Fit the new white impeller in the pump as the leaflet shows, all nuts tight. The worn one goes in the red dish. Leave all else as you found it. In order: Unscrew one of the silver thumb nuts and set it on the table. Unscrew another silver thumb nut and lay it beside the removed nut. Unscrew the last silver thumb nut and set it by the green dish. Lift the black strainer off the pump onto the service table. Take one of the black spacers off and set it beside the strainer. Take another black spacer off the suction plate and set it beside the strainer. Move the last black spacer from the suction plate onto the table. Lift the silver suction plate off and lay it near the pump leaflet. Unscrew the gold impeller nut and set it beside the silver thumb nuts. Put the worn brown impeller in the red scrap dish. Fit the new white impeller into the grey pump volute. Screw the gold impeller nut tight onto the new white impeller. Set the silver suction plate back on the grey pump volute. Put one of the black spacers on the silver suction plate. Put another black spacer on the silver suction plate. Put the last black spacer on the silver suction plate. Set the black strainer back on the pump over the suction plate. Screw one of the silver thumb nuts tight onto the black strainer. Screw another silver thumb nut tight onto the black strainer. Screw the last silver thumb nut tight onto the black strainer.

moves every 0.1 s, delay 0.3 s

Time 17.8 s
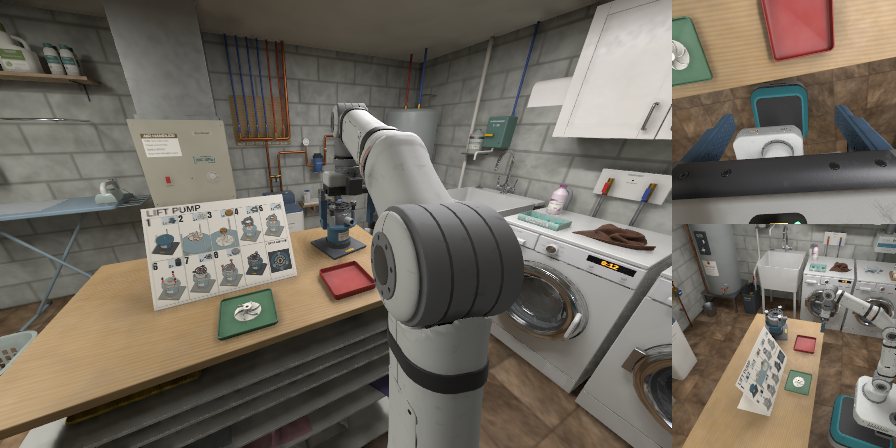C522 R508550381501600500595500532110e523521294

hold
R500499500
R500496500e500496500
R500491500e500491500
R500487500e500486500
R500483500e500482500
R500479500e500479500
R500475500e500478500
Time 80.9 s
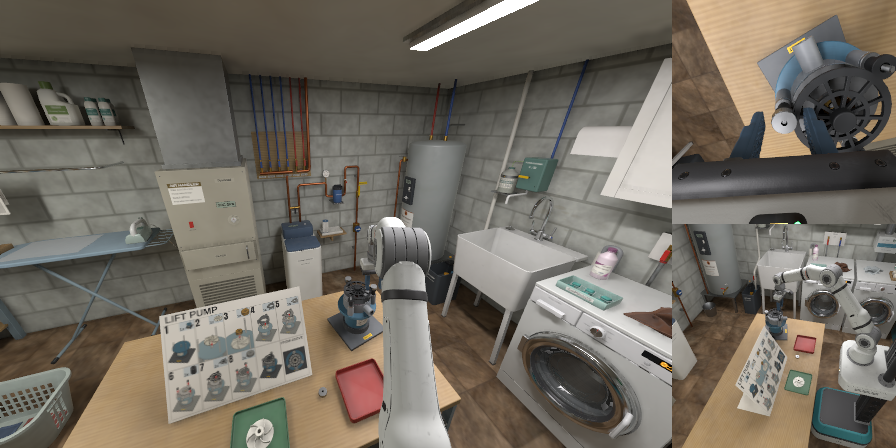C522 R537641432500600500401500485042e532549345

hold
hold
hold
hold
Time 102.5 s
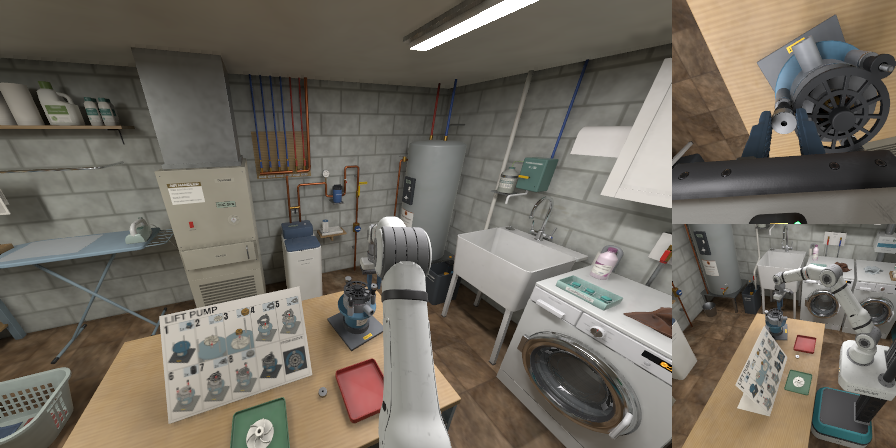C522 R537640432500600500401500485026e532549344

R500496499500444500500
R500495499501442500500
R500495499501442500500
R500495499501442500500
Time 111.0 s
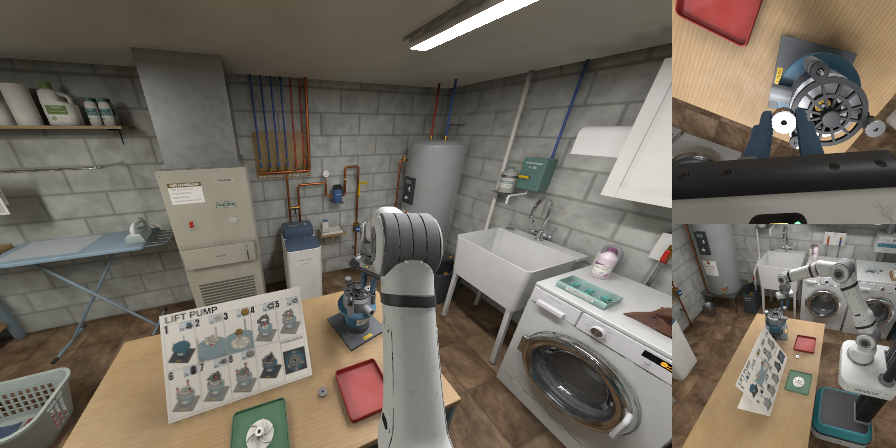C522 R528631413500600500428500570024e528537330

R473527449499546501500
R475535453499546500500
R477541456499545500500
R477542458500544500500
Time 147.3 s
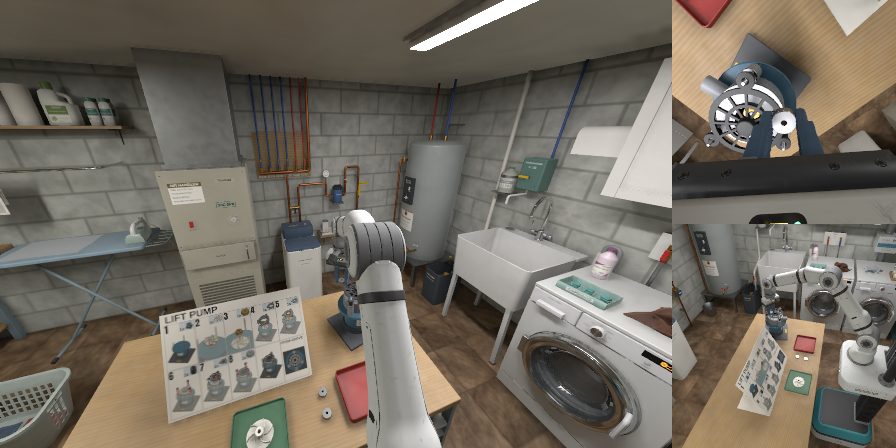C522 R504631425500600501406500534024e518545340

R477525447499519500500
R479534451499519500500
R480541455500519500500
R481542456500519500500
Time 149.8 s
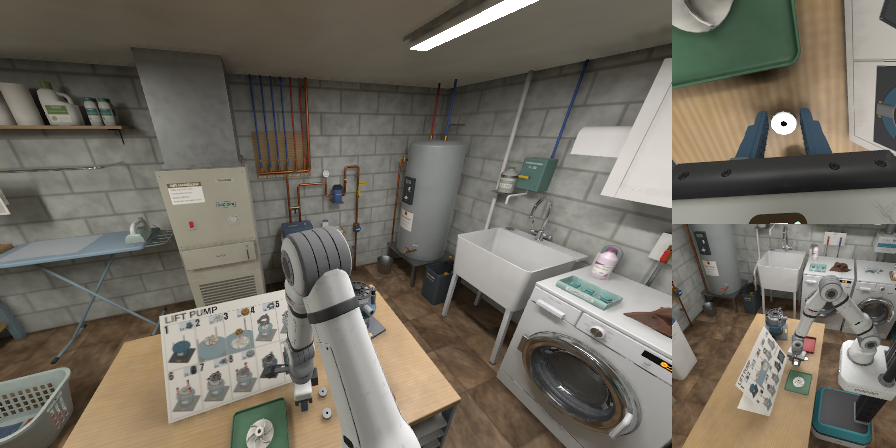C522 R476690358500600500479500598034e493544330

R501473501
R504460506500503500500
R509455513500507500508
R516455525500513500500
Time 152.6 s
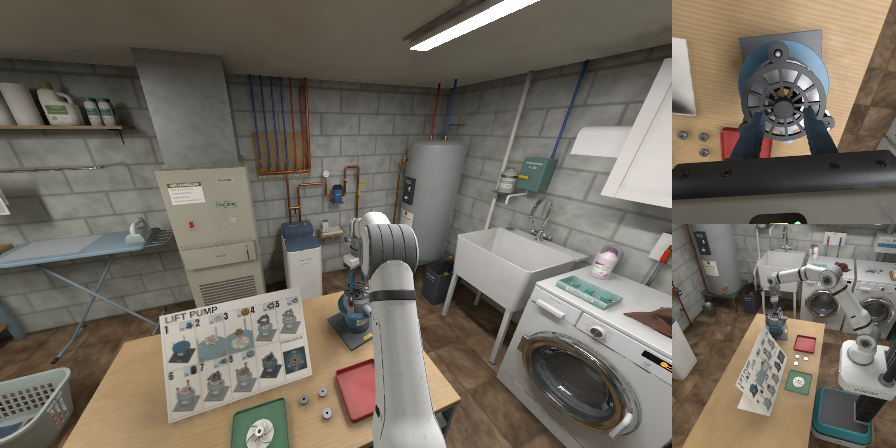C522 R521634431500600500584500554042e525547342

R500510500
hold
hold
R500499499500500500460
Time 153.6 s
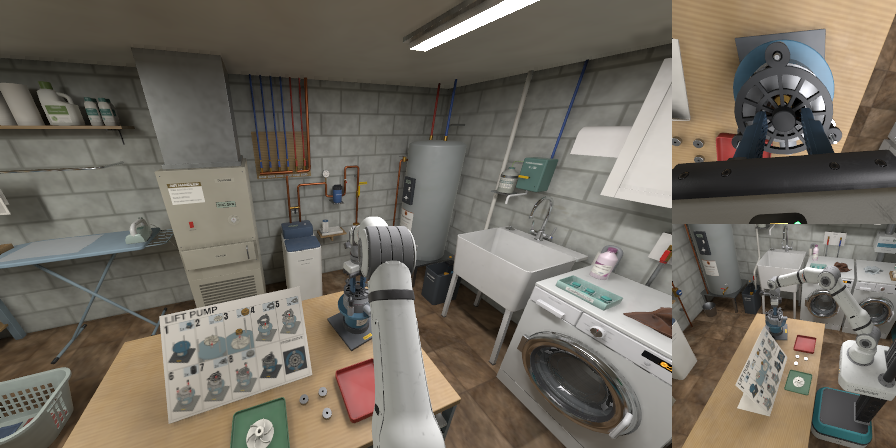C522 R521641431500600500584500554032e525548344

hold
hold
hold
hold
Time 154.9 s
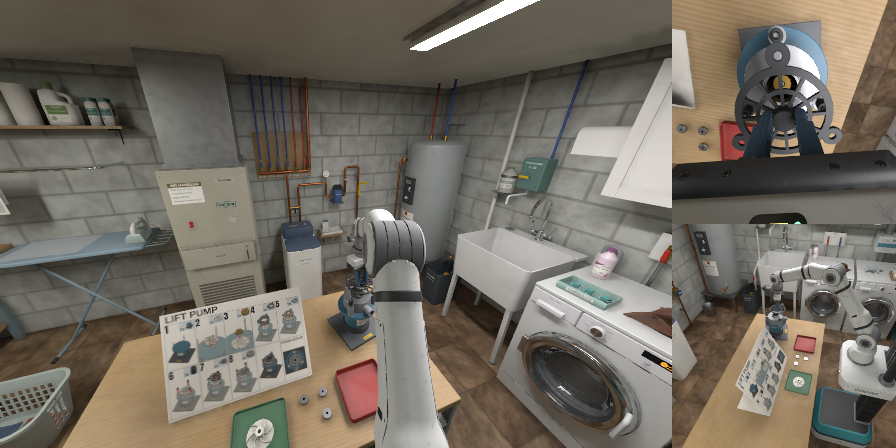C522 R525631426500600500584500554024e526543339

R538507448
R536515450
R533529455
R529541461
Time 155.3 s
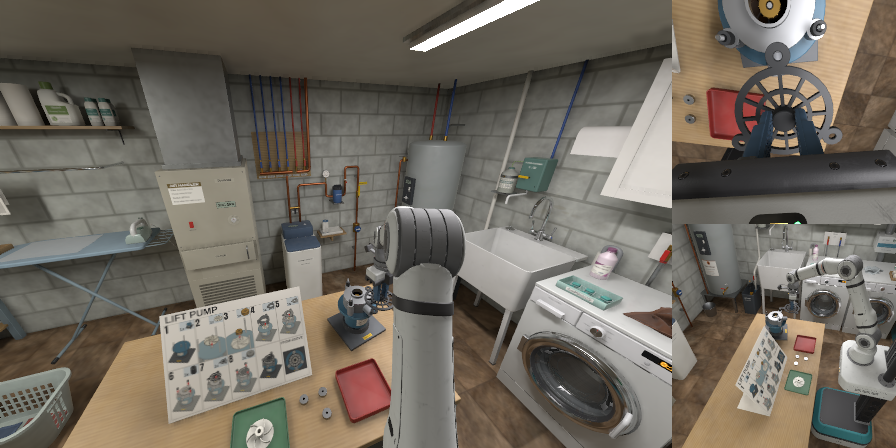C522 R541631405500600501584500554024e532532323

R525549465
R524552467
R524552468
R523552469
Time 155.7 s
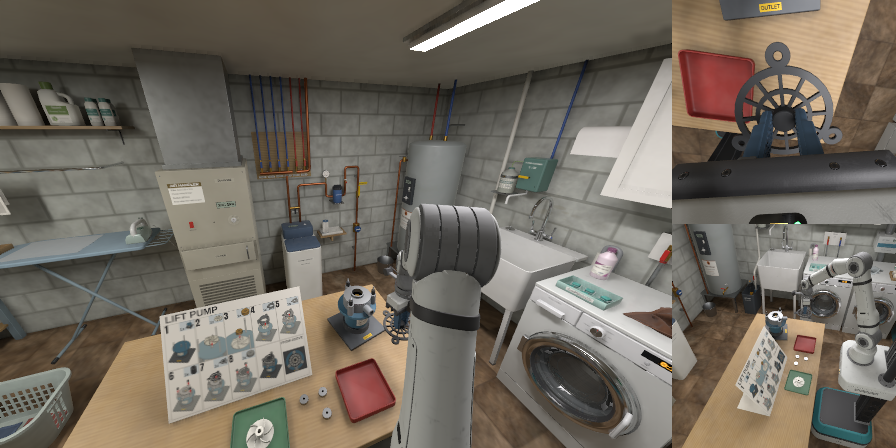C522 R554645387500600500584500554024e537529315

R520554473
R516555478
R509549487
R503539495
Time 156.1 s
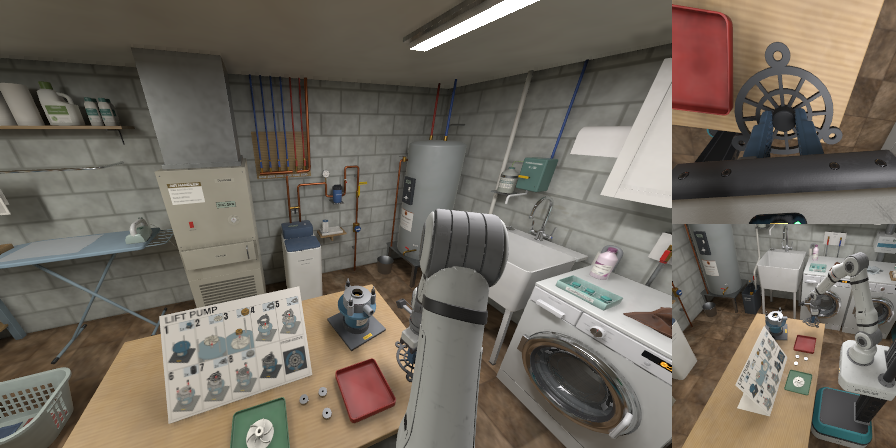C522 R564667374499600500584501554024e544533320

R500526500
R500517501
R500508500
hold
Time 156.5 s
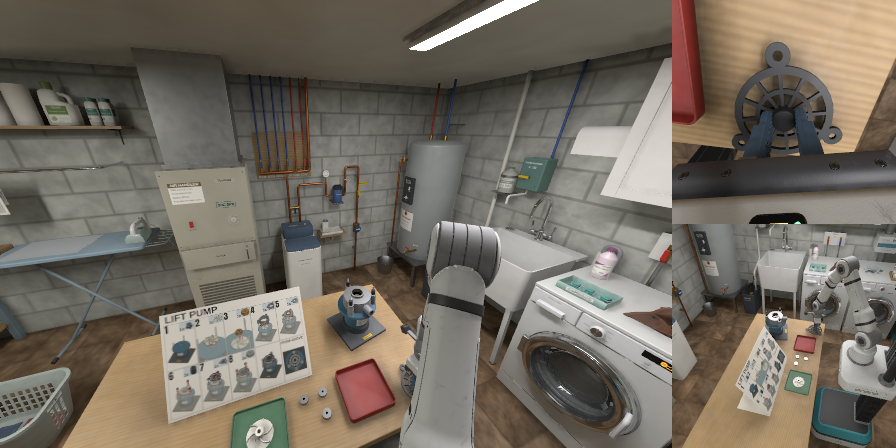C522 R567686369500600500584500554024e552542331

hold
R500501500
R500500500500500500510
R500500500500500500509
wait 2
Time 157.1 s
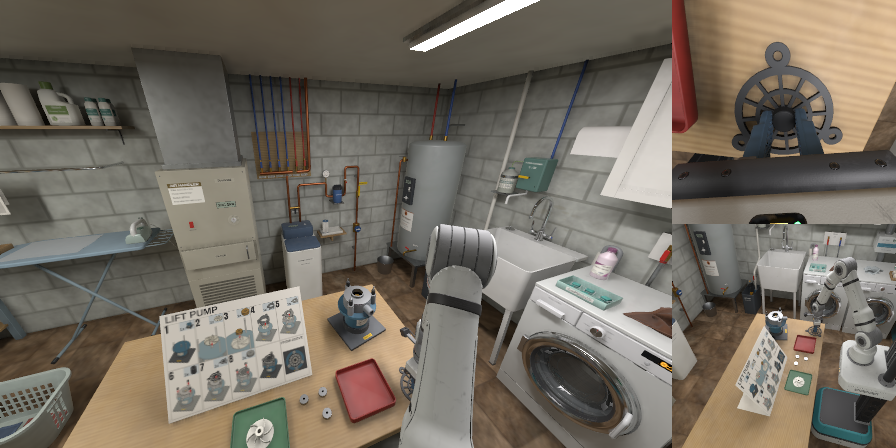C522 R567689370500600500584500554024e553544334

hold
hold
R500487500
R499473501
R495460504
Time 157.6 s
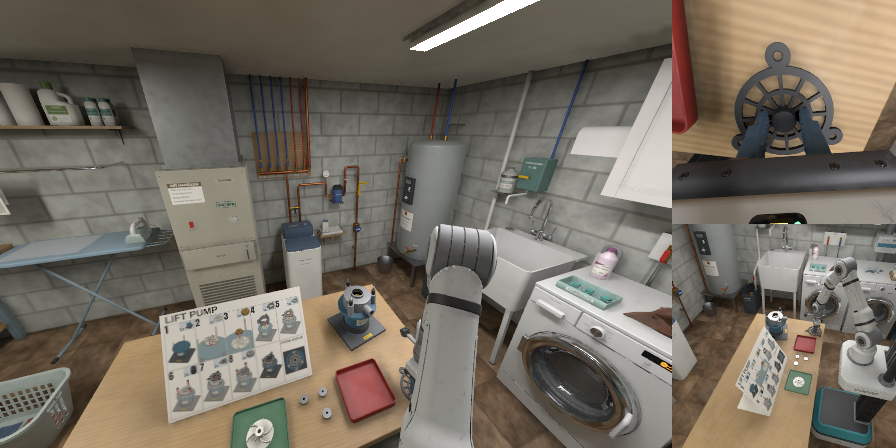C522 R567689369500600500584500554033e553545334

R489455509
R480453518
R472454525
R468455529
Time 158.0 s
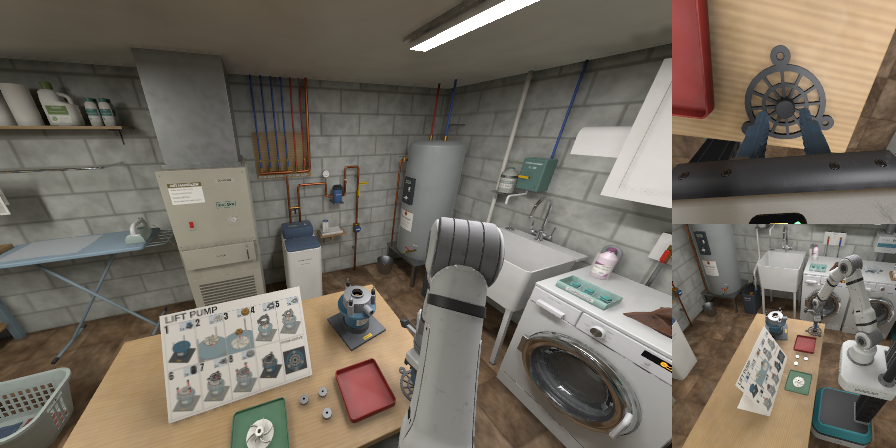C522 R566677371500600500584500554033e550539328

R468456530
R468456530
R467457530
R466459531
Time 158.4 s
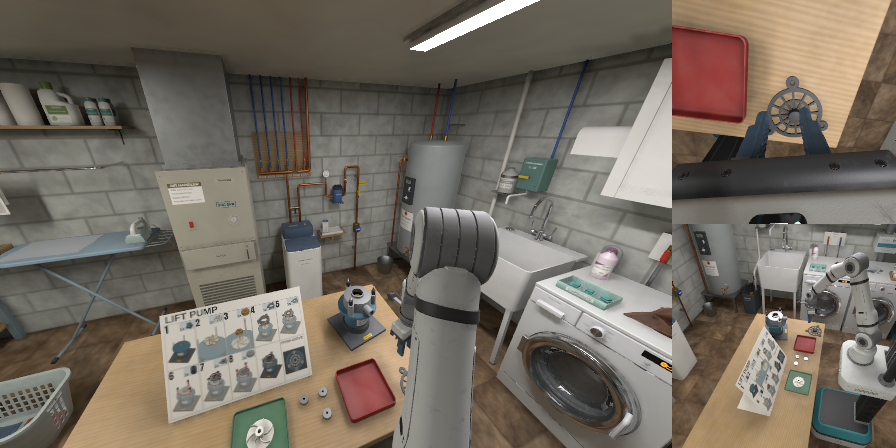C522 R555657381500600500584500554033e540531319

R464464533
R460474536
R457485539
R456494540
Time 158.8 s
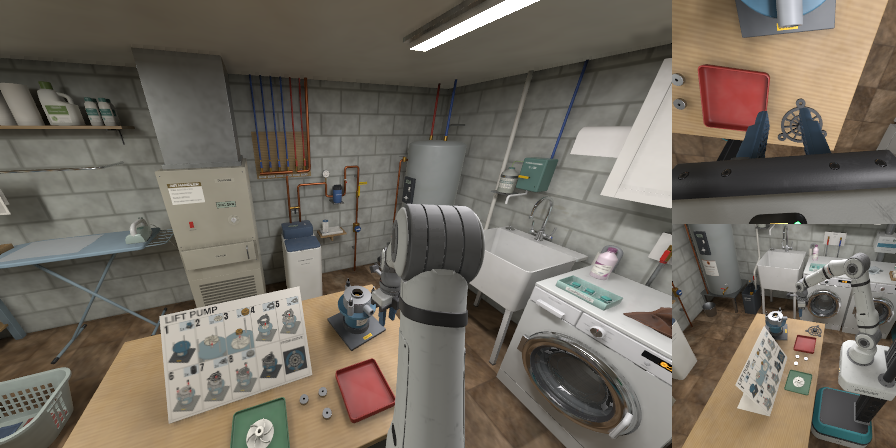C522 R540640393500600500584500554033e533529316

R458498539
R466500531
R477500521
R489500510
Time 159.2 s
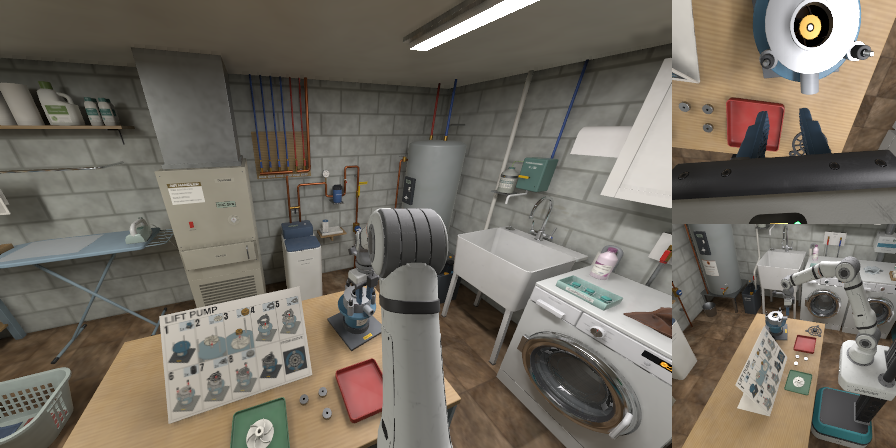C522 R522634409500600500584500554033e526533324

R496500503
hold
hold
R501507500
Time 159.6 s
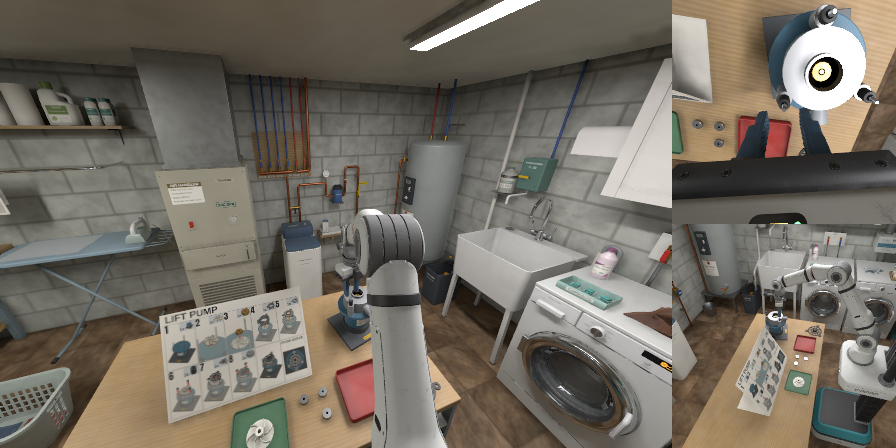C522 R514634417500600500584500554033e522538331

R501516500
R501522500
R500522500
R500520500
R500517500
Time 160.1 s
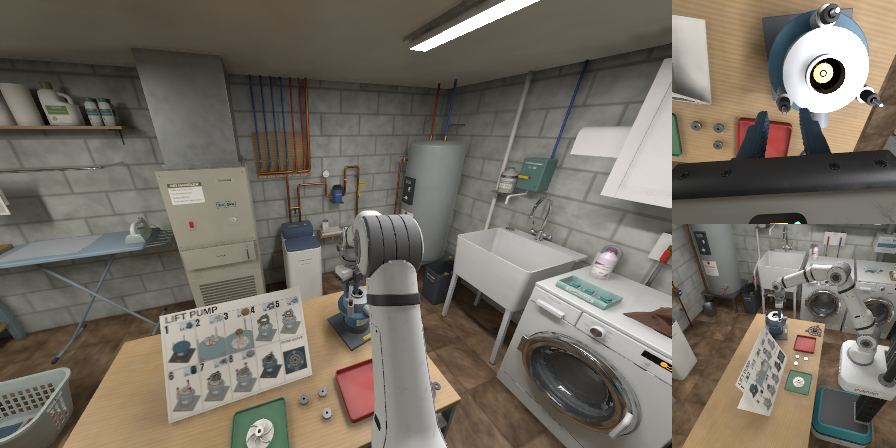C522 R514637417500600500584500554033e522539333

R500510500
hold
R500500500
R500500500500500500467
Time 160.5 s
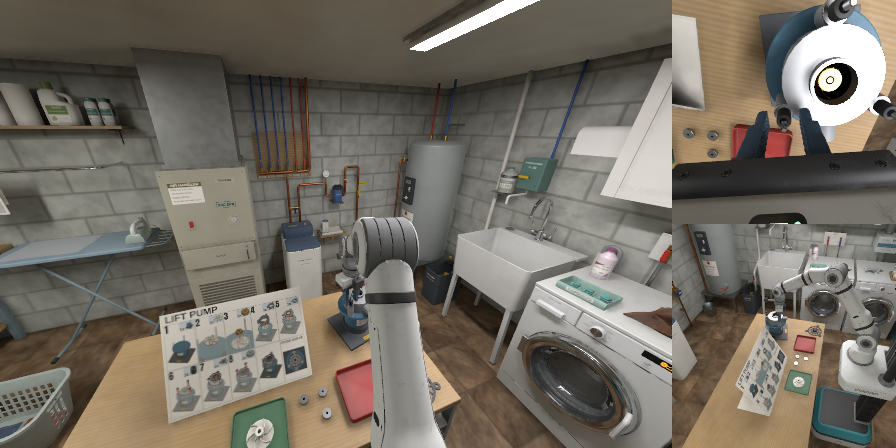C522 R514645417500600500584500554033e522541336

hold
hold
hold
hold
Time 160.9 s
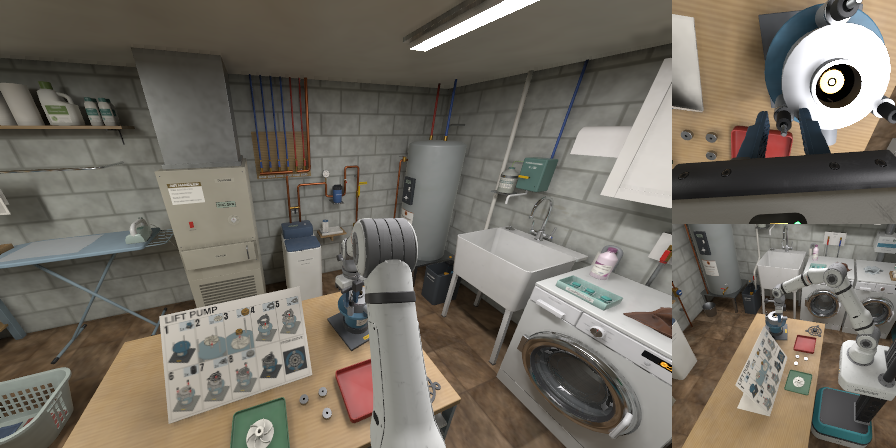C522 R514647417500600500584500554028e522541336

hold
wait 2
R500486499
R501472499
R503463498
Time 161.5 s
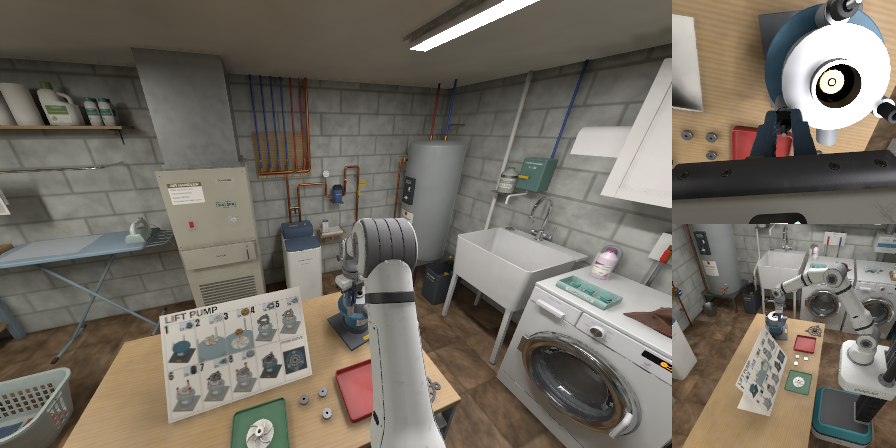C522 R514646417500600500584500554015e522542336

R507466495
R521478486
R534490477
R546499469
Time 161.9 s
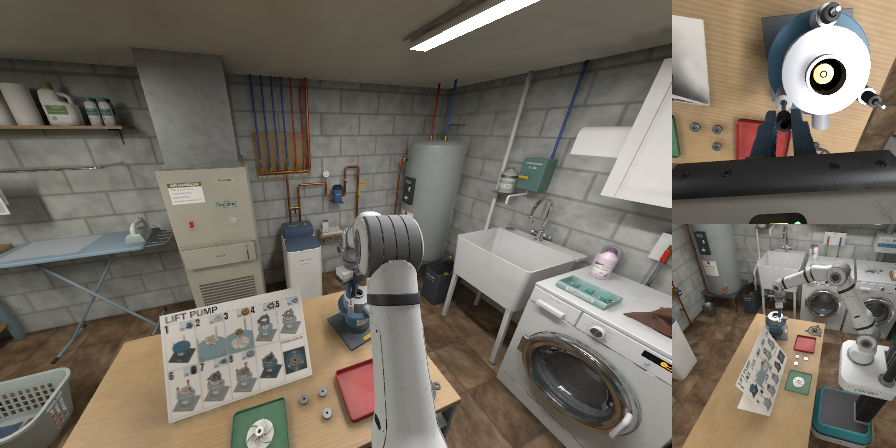C522 R515635417500600500584500554015e522539333

R551504466
R548518467
R540533472
R529549481
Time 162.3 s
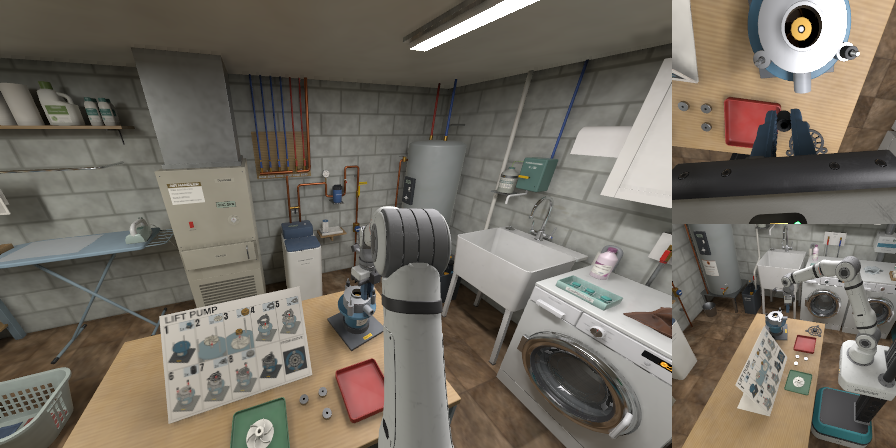C522 R530632407500600500584500554014e527533324

R520558488
R515562490
R513562491
R511562492
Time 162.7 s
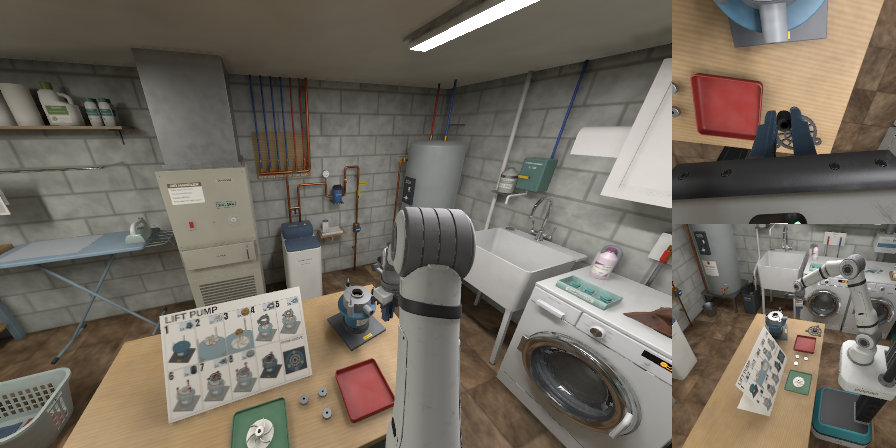C522 R545647397499600500584500554015e534532322

R509560494
R505550497
R502538499
R500525500
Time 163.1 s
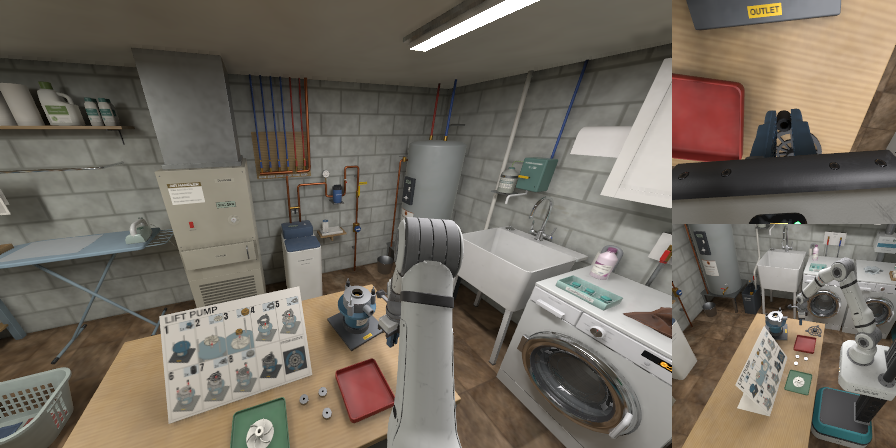C522 R550673393500600500584501554015e539541334

R499517500
R499508500
R500502500
hold
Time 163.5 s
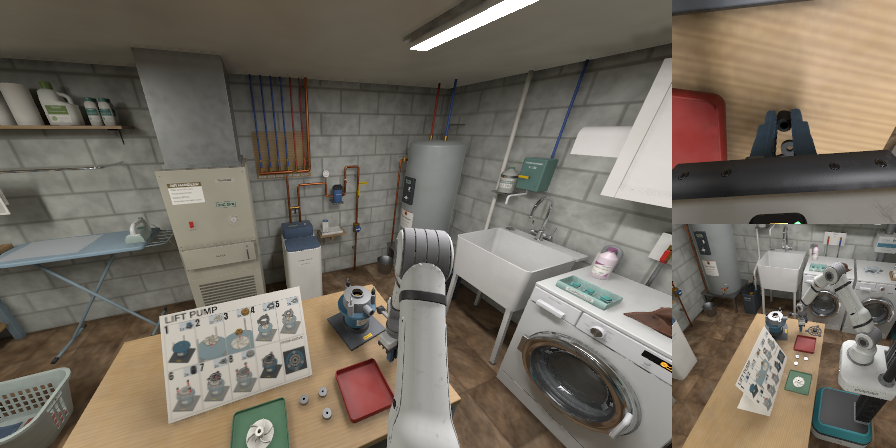C522 R551688393500600500584500554015e542550344

hold
R500501500500500500510
R500500500500500500509
hold
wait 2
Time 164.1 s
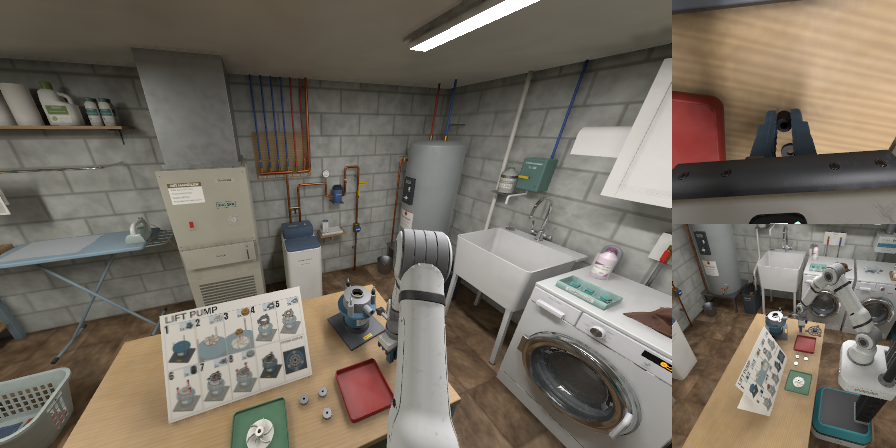C522 R551689393500600500584500554015e542551345

hold
hold
R500487500
R500474500
R499461501
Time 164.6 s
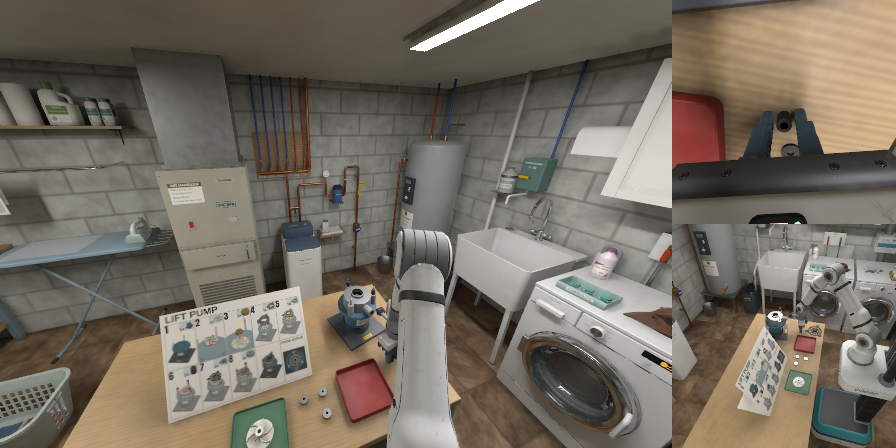C522 R551689393500600500584500554024e542551345

R498454504500500500510
R497447509
R496444512
R496442513
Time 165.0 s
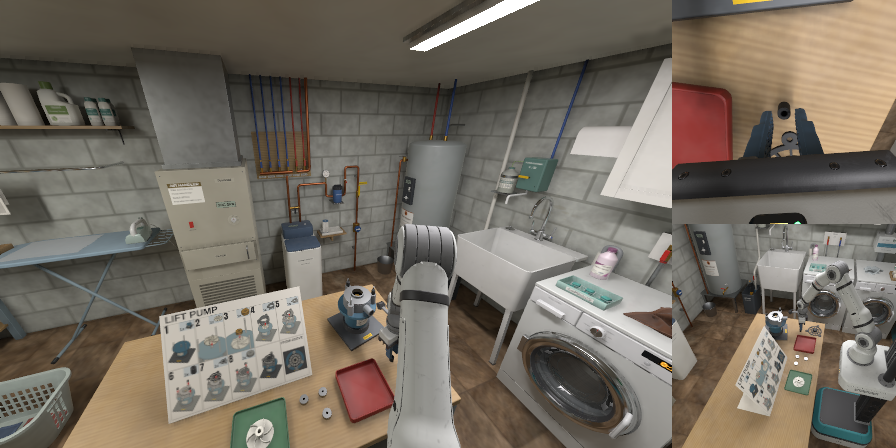C522 R551680393500600500584500554024e541545340

R495442515
R494444519
R491450525
R488463536
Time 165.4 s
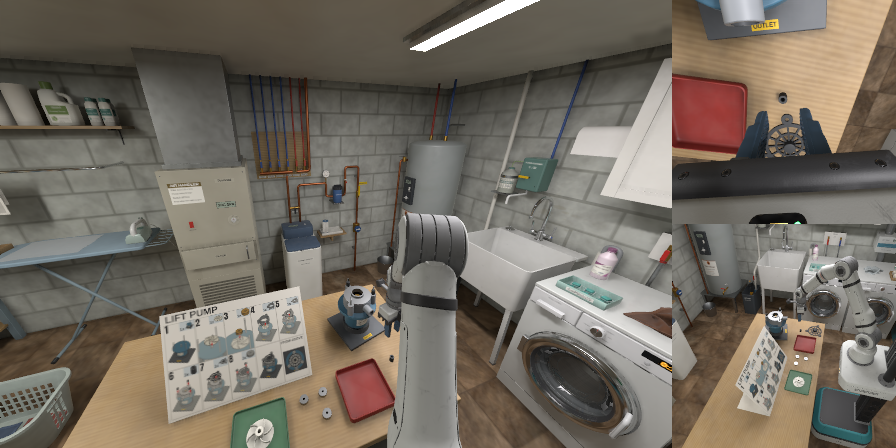C522 R549657397500600500584500554034e537536328

R484477547
R482491554
R483498553
R486501542
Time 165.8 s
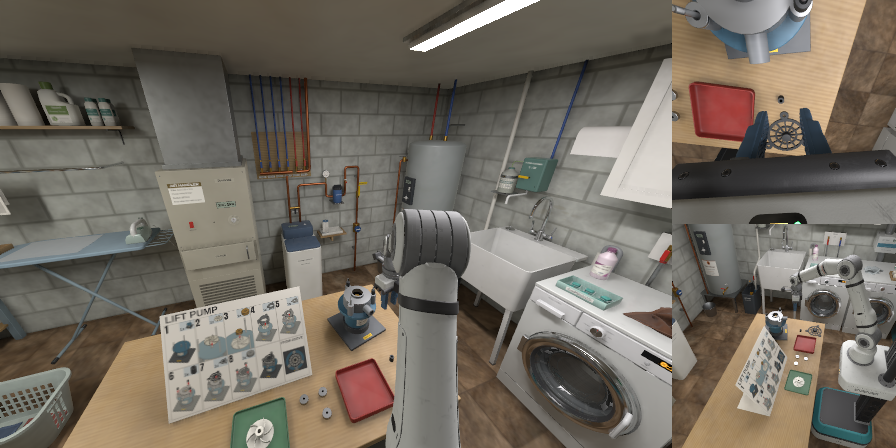C522 R546636408500600500584500554034e535534326

R490501529
R495500514
hold
hold
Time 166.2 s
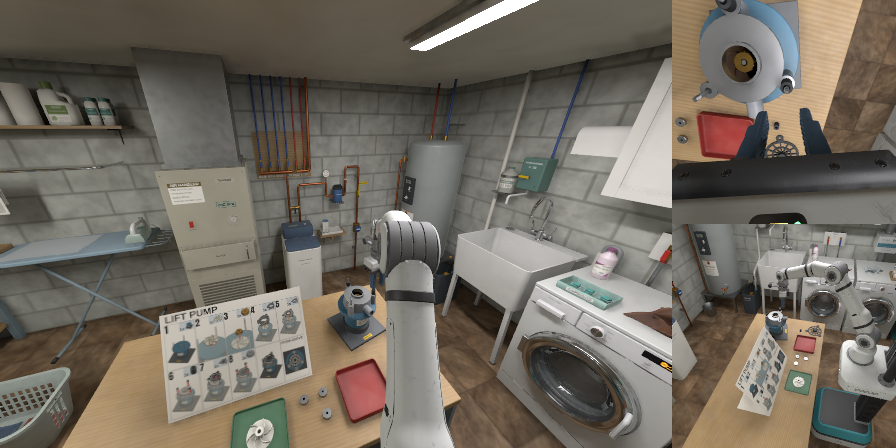C522 R539634428500600499584500554034e532545340

hold
R500508500
R500516500
R500522500
